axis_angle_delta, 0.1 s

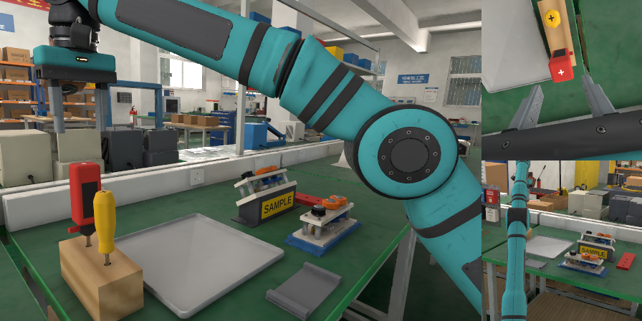R 939 153 294, 0 0 -100, 36 93 0, 55. Camera 500 513 340, 36 -91 -19, -93 -37 4

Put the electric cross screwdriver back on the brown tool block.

done
